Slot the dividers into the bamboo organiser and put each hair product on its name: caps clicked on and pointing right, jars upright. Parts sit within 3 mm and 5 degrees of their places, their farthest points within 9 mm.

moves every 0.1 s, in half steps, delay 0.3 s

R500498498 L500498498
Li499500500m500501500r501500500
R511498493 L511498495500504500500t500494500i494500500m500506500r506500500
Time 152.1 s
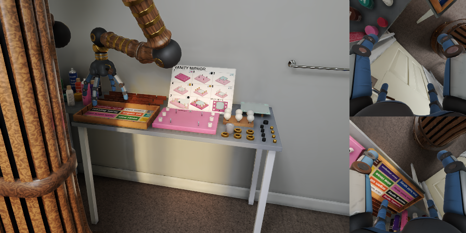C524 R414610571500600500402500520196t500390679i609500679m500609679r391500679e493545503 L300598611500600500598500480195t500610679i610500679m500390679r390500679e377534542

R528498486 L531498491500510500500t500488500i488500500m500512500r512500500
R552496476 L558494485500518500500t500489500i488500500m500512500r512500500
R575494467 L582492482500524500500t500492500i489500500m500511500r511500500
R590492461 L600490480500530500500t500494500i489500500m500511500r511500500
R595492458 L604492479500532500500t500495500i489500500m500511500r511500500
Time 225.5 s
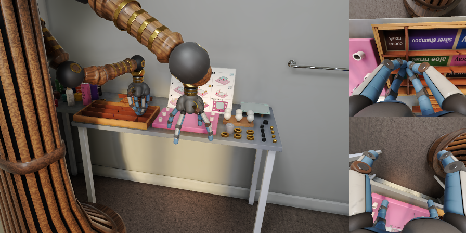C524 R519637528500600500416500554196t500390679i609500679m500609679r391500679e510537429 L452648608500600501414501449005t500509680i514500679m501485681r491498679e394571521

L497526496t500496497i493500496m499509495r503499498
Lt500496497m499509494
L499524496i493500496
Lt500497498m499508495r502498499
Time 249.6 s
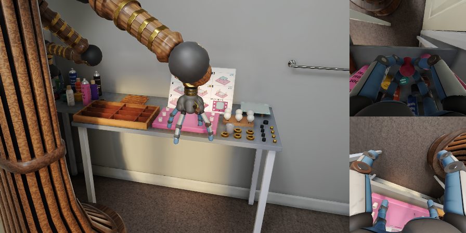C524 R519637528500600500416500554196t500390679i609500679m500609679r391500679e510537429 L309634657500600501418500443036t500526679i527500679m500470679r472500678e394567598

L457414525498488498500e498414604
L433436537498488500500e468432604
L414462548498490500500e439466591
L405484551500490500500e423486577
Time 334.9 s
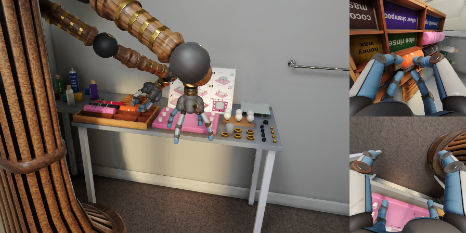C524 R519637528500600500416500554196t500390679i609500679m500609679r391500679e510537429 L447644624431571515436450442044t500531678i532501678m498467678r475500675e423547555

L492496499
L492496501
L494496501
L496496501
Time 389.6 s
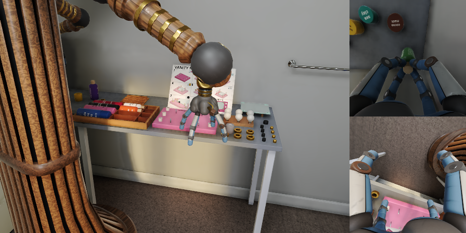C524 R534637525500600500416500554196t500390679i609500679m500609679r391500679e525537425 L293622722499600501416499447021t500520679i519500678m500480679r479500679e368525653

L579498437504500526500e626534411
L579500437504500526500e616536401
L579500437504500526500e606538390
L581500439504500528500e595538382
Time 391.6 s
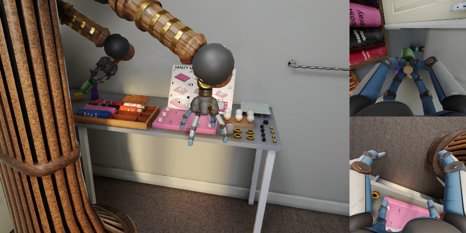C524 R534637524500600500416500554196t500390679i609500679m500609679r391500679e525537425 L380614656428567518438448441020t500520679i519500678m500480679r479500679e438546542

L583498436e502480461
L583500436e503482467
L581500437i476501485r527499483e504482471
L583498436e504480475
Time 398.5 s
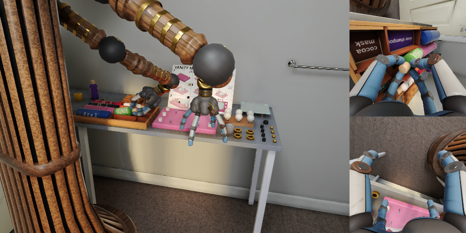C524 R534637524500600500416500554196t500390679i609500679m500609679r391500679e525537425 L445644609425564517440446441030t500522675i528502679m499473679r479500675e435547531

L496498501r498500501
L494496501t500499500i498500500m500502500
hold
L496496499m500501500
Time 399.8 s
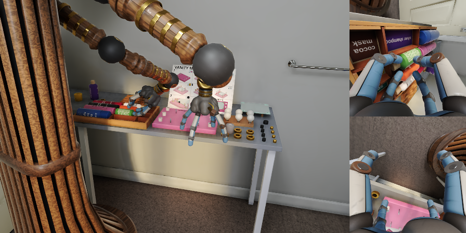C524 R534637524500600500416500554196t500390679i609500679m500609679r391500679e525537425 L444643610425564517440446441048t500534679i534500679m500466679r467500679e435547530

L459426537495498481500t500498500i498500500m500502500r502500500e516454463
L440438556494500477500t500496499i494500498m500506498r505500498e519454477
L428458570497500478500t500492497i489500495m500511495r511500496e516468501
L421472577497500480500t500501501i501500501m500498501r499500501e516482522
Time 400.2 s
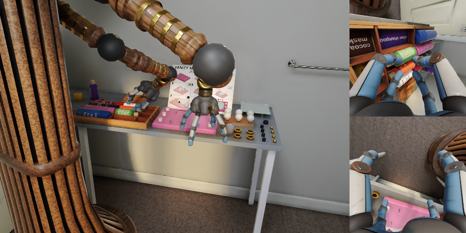C524 R534637524500600500416500554196t500390679i609500679m500609679r391500679e525537425 L442634611428568516438448441043t500532679i532500679m500469679r468500678e436543523

L419478577495500481500i505500502e518484536
L419482578497500480500t500505502r493500503e520486548
L419482577497500480500m500497501e519486560
L419482578497500482500e519486572
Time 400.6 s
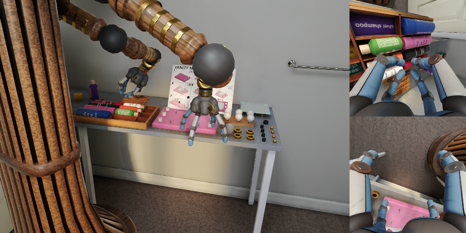C524 R534637524500600500416500554196t500390679i609500679m500609679r391500679e525537425 L428625626441580513430457443030t500526677i524500676m500476676r476500676e440535522

L421482577497500480500e517484582
L419484578497502480500e514486591
L419482578497502480500e508488602
L419482578497500480500e501488611
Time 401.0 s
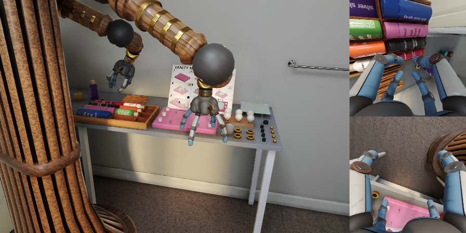C524 R534637524500600500416500554196t500390679i609500679m500609679r391500679e525537425 L411621643454588510424466444042t500531679i531500679m500469679r469500679e445531536

L419484578497500480500e494484618
L419486578497500480500e485486624
L419484578497500480500e475486627
L419482578497500480500e466484631
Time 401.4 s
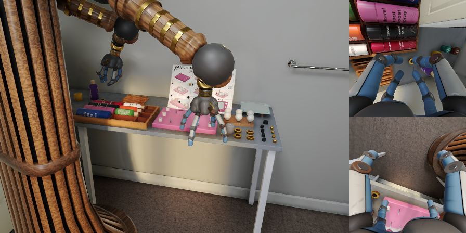C524 R534637524500600500416500554196t500390679i609500679m500609679r391500679e525537425 L395618660468595507419477446043t500531679i531500679m500469679r469500679e447528559

L419486578497500480500e456482630
L421492575497500478500e445484628
L428498568497500478500e437488617
L447508549499500484500e448496583
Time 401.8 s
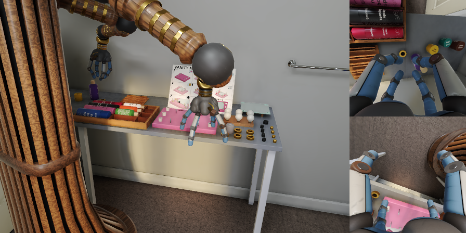C524 R534637524500600500416500554196t500390679i609500679m500609679r391500679e525537425 L378615678483598503417487446043t500531679i531500679m500469679r469500679e442524588

L470516527500500488500
L487514508
hold
hold
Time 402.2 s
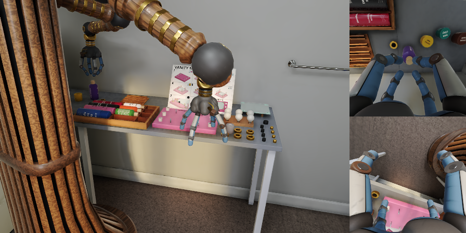C524 R534637525500600500416500554196t500390679i609500679m500609679r391500679e525537425 L364614691496600500416497446043t500531679i531500679m500469679r469500679e429521613

hold
hold
hold
L498500500
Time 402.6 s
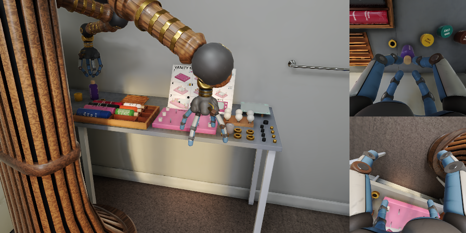C524 R534637524500600500416500554196t500390679i609500679m500609679r391500679e525537425 L362616693500600500416500447043t500531679i531500679m500469679r469500679e427522616

hold
hold
hold
hold
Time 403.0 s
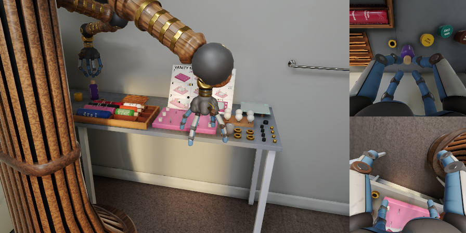C524 R534637524500600500416500554196t500390679i609500679m500609679r391500679e525537425 L362617694500600500416500446043t500531679i531500679m500469679r469500679e427522616

hold
hold
L498500500
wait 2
L496516501
L496534501
L498542500
L498540500e490518502
L496536499e490512504
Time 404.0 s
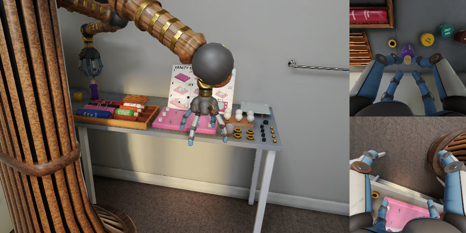C524 R534637524500600500416500554196t500390679i609500679m500609679r391500679e525537425 L362618694500600500416500446043t500531679i531500679m500469679r469500679e426523616

L498530498t500497500i498500500m500503500r503500500
L498518498t500495500i496500500m500505500r505500500
Lt500495500i496500500m500505500
Lt500495500i495500500m500505500r505500500
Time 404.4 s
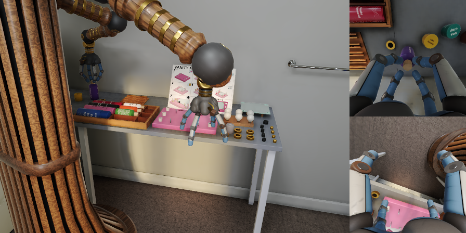C524 R534637524500600500416500554196t500390679i609500679m500609679r391500679e525537425 L362626694500600500416500446043t500531679i531500679m500469679r469500679e424527616

Lt500495500i495500500m500505500r505500500
Lt500495500i495500500m500505500r505500500
Lt500495500i495500500m500506500r505500500
Lt500495500i495500500m500506500r506500500
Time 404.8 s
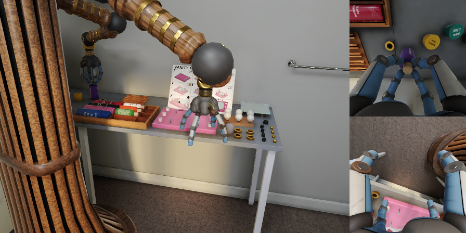C524 R534637524500600500416500554196t500390679i609500679m500609679r391500679e525537425 L362629694500600500416500446033t500526679i527500679m500473679r473500679e424528616

Lt500500499i495500500m500501499r500500499
Lt500496498i495500498m500507497r506500497
Lt500489494i486500492m500517491r516500491
Lt500485492i482500489m500522488r521500488
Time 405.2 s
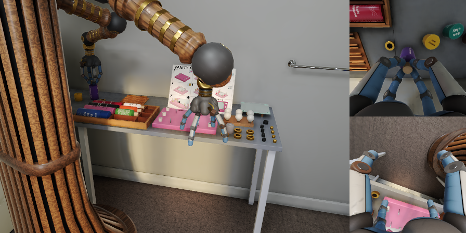C524 R534637524500600500416500554196t500390679i609500679m500609679r391500679e525537425 L362629694500600500416500446023t500521680i522500679m500478680r478500680e424528616

Lr520500489
L496494501m500520489
L498478500t500487493
L500454498501500504500t500486493i482500490m500521488r521500489
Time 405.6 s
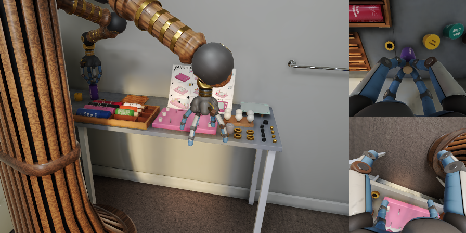C524 R534637524500600500416500554196t500390679i609500679m500609679r391500679e525537425 L362629694500600500416500446021t500520679i520500679m500479679r479500679e424528616

L508428487502500512500t500484491i479500487m500524486r523499487e536474470
L520412473503500518500t500482490i477500486m500526484r526499485e552470445
L539420451505500521500t500482489i476500484m500527483r527500484e563480413
L554440431506498523500i476500485e565494387
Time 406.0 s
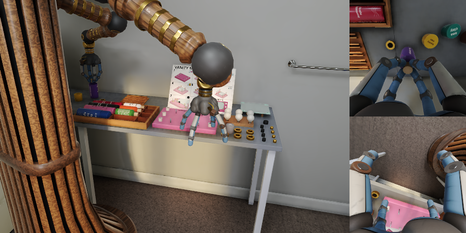C524 R534637525500600500416500554196t500390679i609500679m500609679r391500679e525537425 L362625694499600500416499447021t500520679i519500679m500479679r479500679e426526615

L562466419503498522500e559504371
L566484415503500520500e546510367
L565496413503500520500e535514365
L567500412503500520500e525512364
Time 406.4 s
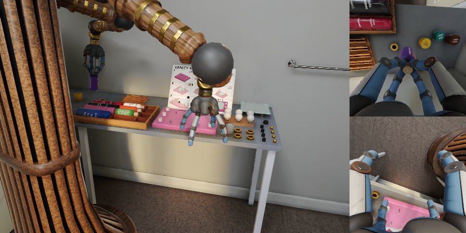C524 R534637524500600500416500554196t500390679i609500679m500609679r391500679e525537425 L368610686486599504416490446020t500519679i519500678m500479679r479500679e439522596

L567500412501500518500e514512370
L567500413501500518500e505510376
L567500413503500518500e499504379
L567498413503500518500e492504384
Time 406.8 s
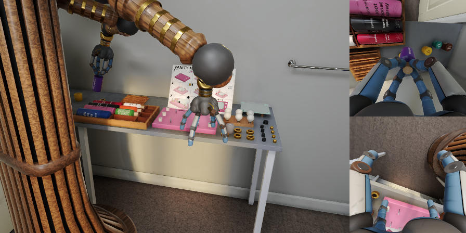C524 R534638524500600500416500554196t500390679i609500679m500609679r391500679e525537425 L383607668471595507419480445020t500519678i519500678m500479679r479500679e448524566

L567498413503500518500e485504391
L568500414503500518500
L568500414503500518500
L566500415501498518500
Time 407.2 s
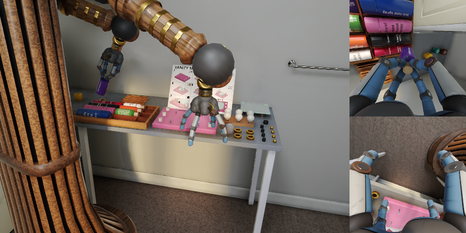C524 R534637524500600500416500554196t500390679i609500679m500609679r391500679e525537425 L398607648458590510422470445020t500519678i519500678m499479679r479500679e447526538

L565500413501498518500e478502435
L567500413503500518500e479498443
L568502414503500518500i477502486r527499484e478502453
L566504415503500520500e483506468
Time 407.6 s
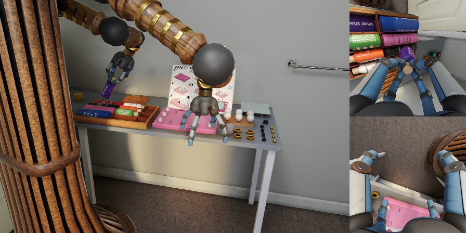C524 R534637524500600500416500554196t500390679i609500679m500609679r391500679e525537425 L415606627445583513428461443020t500519678i519500678m499479679r479500679e442528517

L564516417503498522500e485514480
L563532421503498522500e490522498
L547558438503500522500e493536521
L530576459501500520500
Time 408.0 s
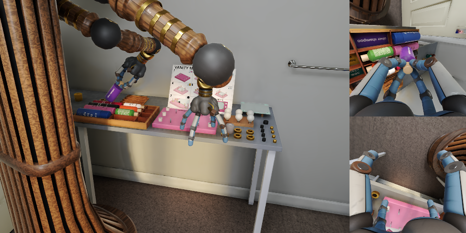C524 R534637524500600500416500554196t500390679i609500679m500609679r391500679e525537425 L430607608434573515434452442020t500519679i519500678m500480679r479500679e436529504

L511570480500498514500
L501550496499498508500
L496526501
L496506501500500500500
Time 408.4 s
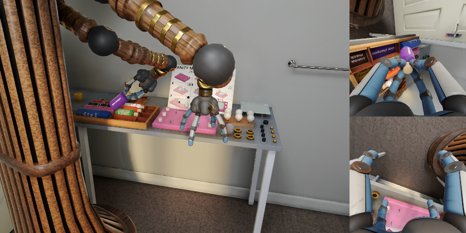C524 R534637524500600500416500554196t500390679i609500679m500609679r391500679e525537425 L441618594423561518442444440020t500519679i519500678m500480679r479500679e433536507

hold
hold
hold
hold
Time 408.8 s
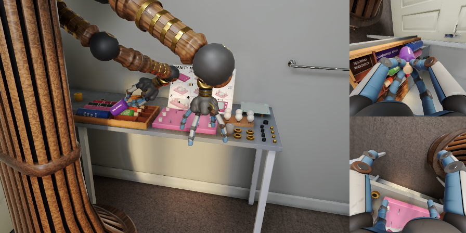C524 R534637525500600500416500554196t500390679i609500679m500609679r391500679e525537425 L441625593420558518445442440020t500519679i519500678m500480679r479500679e433541511

hold
hold
L498498498500500502500
hold
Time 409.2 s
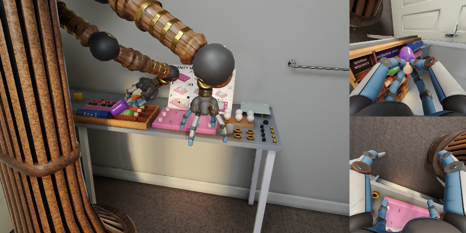C524 R534637524500600500416500554196t500390679i609500679m500609679r391500679e525537425 L441625593421558518445442440020t500519679i519500678m500480679r479500679e433541511

L496504499
L494514499502502500500
L492522499504504499500
L494526499e495512507
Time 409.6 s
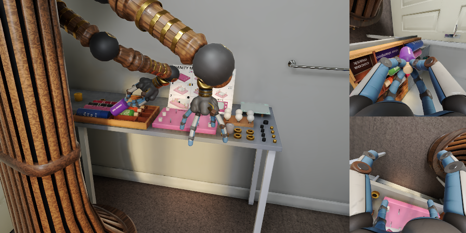C524 R534637524500600500416500554196t500390679i609500679m500609679r391500679e525537425 L441625593420558518445442440020t500519679i519500678m500480679r479500679e433541511

L498526498e502508516
L498524500t499482490r528499483
L496518501t500491495i488501493m500514493r515499492
Lt500500499i499500500m500501500r501500500
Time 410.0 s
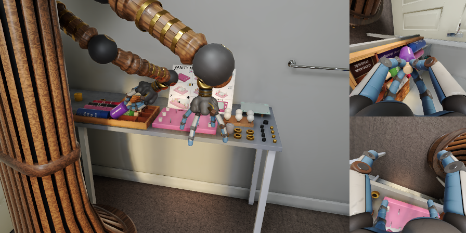C524 R534637524500600500416500554196t500390679i609500679m500609679r391500679e525537425 L440631593421558520443444440020t500519679i519500678m500480679r479500679e431543511

Lt500501500i501500500m500499500r499500500
Lt500501500i501500500m500499500r499500500
L498498498t500501499i502500499m500498499r499500499
Lt500502499m500498499r498500499
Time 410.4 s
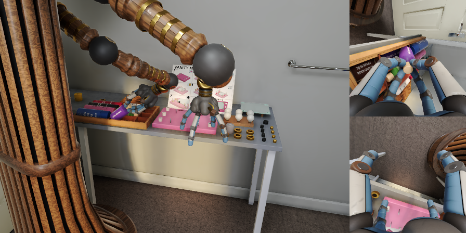C524 R534637524500600500416500554196t500390679i609500679m500609679r391500679e525537425 L440634594421558520444443440023t500521679i520500679m500479680r478501680e431545513

Li502500499
Li501500500
L502504498
L510514496498498500500
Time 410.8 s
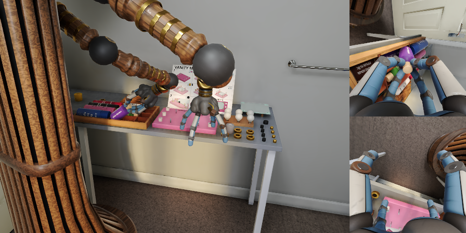C524 R534637524500600500416500554196t500390679i609500679m500609679r391500679e525537425 L440634593421557520444443440027t500523678i523500678m500476679r476501679e431545513

L516522498
L518528499498498500500
L518530497498498498500i499500500
L512526496
